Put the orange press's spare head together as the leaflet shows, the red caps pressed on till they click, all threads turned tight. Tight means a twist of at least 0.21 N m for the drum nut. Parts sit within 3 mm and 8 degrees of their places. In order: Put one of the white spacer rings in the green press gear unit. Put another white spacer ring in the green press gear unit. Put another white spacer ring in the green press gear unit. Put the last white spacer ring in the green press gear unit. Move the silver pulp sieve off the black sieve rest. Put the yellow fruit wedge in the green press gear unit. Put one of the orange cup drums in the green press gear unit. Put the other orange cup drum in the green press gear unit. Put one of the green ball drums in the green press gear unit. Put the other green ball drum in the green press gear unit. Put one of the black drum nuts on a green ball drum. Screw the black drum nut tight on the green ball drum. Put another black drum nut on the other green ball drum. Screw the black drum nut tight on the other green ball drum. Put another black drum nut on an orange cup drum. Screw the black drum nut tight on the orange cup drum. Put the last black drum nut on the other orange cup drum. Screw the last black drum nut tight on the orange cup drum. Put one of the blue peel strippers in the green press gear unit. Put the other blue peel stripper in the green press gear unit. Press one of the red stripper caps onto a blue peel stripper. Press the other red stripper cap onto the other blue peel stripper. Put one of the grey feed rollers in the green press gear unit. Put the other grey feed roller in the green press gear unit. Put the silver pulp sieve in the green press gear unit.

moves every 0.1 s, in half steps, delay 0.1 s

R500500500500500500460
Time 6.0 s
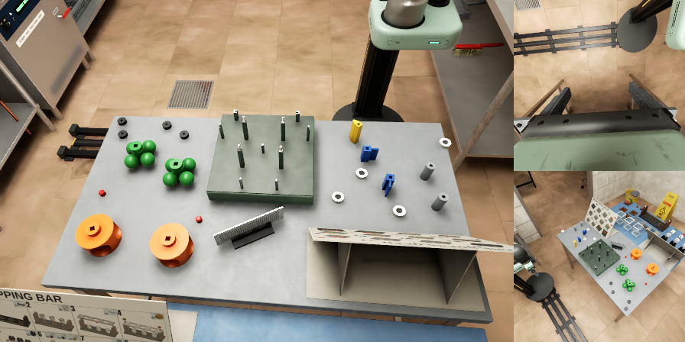C555 R525653551500600500599500490110e611572567

R508492491501502499460
R520482480503504497460
R539494457504508496481
R558524434507512496500
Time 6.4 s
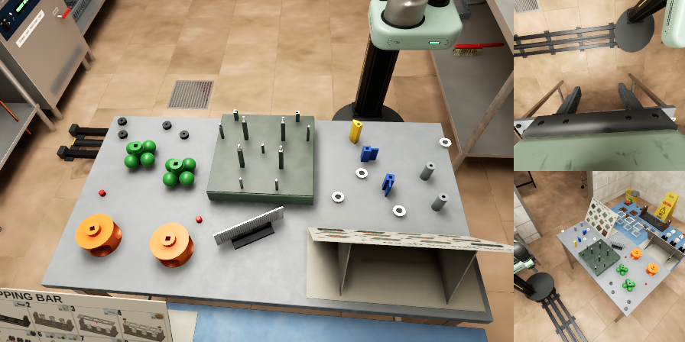C555 R530651546502600502599498486070e614571567

R571544421510514493500
R575548417510516493500
R575550417508516491500
R577550415508514491500
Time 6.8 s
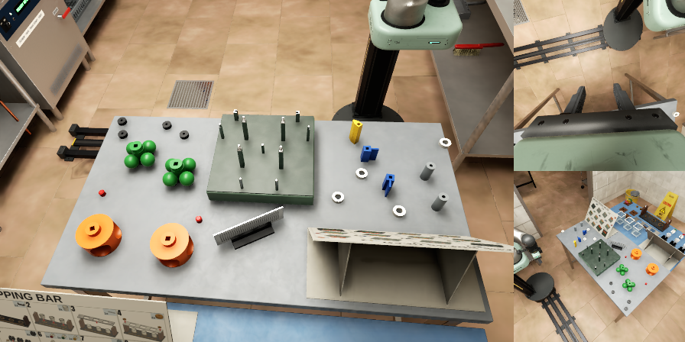C555 R546661528508599508597495474052e615571564

R575550417508516491500
R575548417508516491500
R577548415508516491500
R575548414508516491500
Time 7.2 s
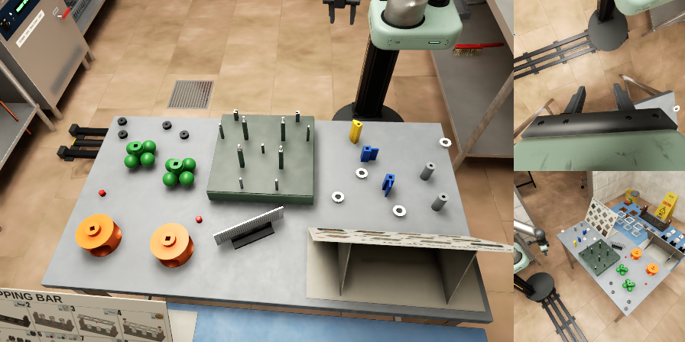C555 R562672509515598514592491462052e611573557

R577548415510516490500
R575548417510514493500
R575548417510514493500
R577548415510516493500
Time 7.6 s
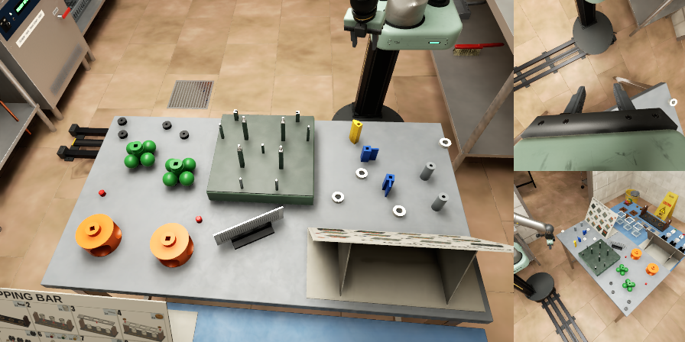C555 R579683490523595520587489451052e604578544

R574548416511516494500
R575548417513514496500e475542423
R575548417513514496500
R574548416511514494500
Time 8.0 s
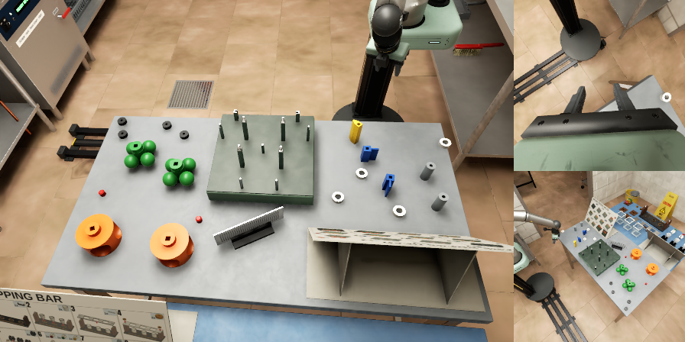C555 R596694471529592527580492441052e599587526

R577548415511514494500
R575550417511514494500
R575548417511514494500
R574548416513514496500
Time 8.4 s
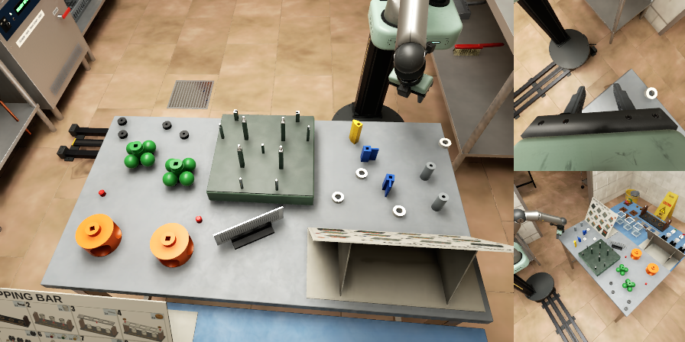C555 R612704453536588532573495432052e600601507

R574548416513514496500
R572548417510514496500
R563540430508514494500
R547530446507510496500
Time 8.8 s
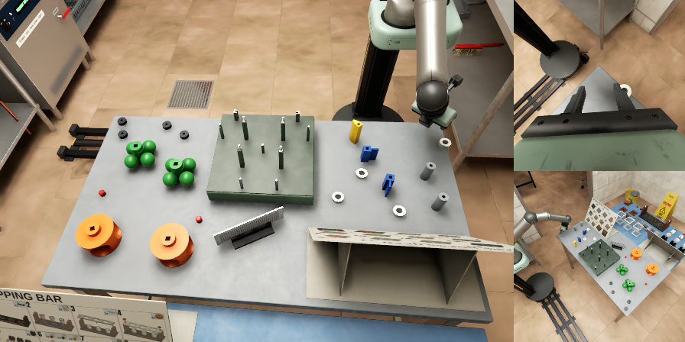C555 R626714437542584536566499425052e604615495

R528518466504506499500
R513508484
hold
hold
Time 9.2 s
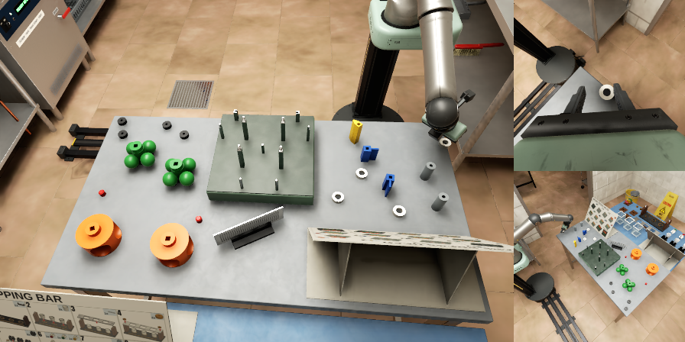C555 R632717430544582537563501423052e607625488

hold
R508512491
R515528484
R515536487
R508534491
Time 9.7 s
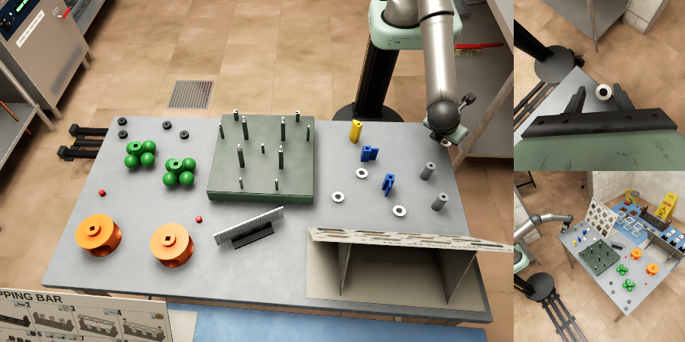C555 R634720429544582537563500423052e608628486

R503524497
R501512499499500499471
hold
hold
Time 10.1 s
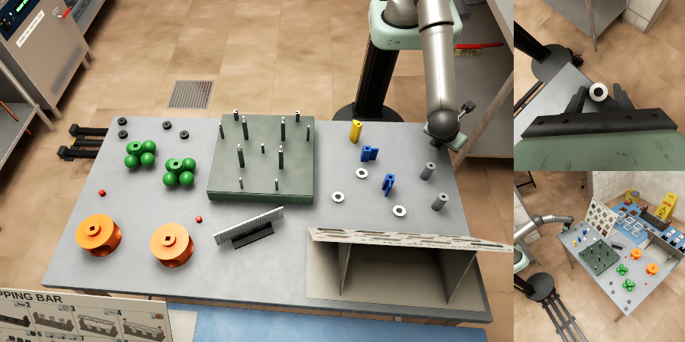C555 R635725428545582536563500423033e608632485

hold
hold
hold
R492476500500504500500
R475452500500514500500
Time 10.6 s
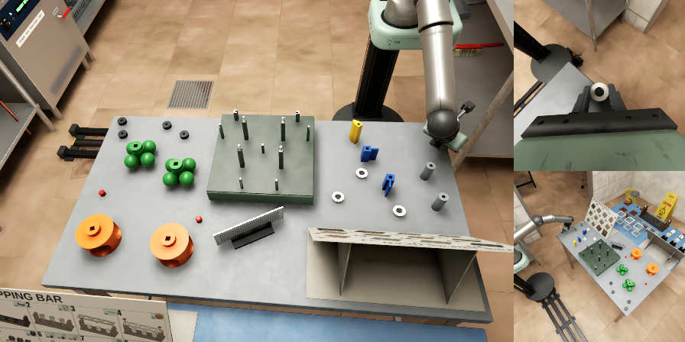C555 R635725428545582536563500422033e608630485

R436448499500534500500
R401458499500554500500
R384460499500564500500
R381458499500564500500
